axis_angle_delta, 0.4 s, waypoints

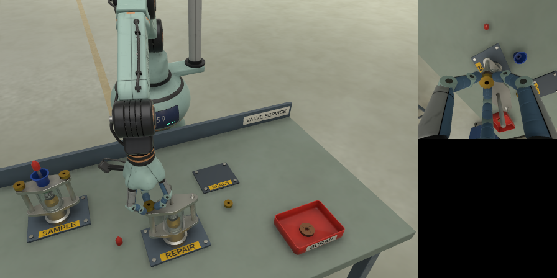R 598 -174 970, 0 -1 -100, -51 86 -1, 23, tips 0 -20 146, 16 9 145, -16 10 145. Base. Camera 1126 -243 1566, -73 31 -61, 40 92 0

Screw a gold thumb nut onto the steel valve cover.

position: 0.1 -0.1 -0.1; rotation: 0.07 0.01 -1.00 27.6; gripper: 0.8; thumb: 0.0 0.8 -0.3; index: -0.9 -0.5 -0.4; middle: 0.8 -0.7 -0.4
base: 0.0 0.0 0.0
